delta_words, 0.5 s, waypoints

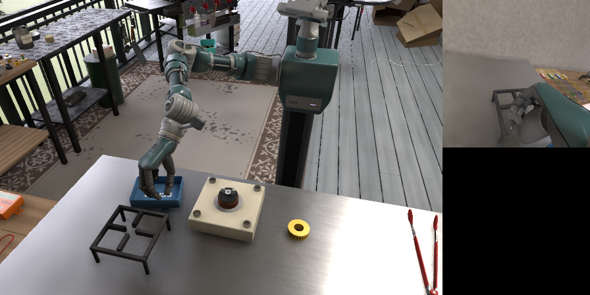R -171 593 609, 10 92 -38, -77 -16 -61, 12, tips 15 33 122, 23 60 125, 6 61 124, -10 40 65, -21 39 59. Base. Camera 736, -2 60 80, 100 3 0

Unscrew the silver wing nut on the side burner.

R right 79 up 5 away 24 tipaway 7 ccw 30 tipleft 8 open 8t500496502i501504501m500503502r500500501l500500501 B500500500
